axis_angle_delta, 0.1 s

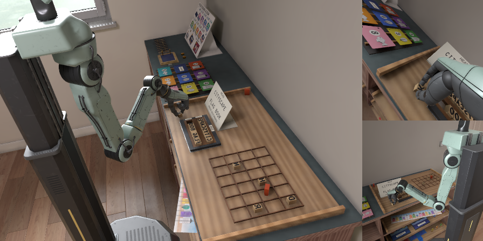R 422 329 877, 0 0 -100, 94 34 0, 5, tips 19 37 148, 22 71 150, 8 52 84, -13 49 74. Base. Camera 280 -1024 1802, 9 81 -58, 98 -19 -12

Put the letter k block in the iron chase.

gripper: 0.0; thumb: 0.1 1.1 -0.3; index: 0.2 -1.1 -0.3; middle: 0.0 0.0 -0.4; ring: 0.0 0.1 -0.3
base: 0.0 0.0 0.0
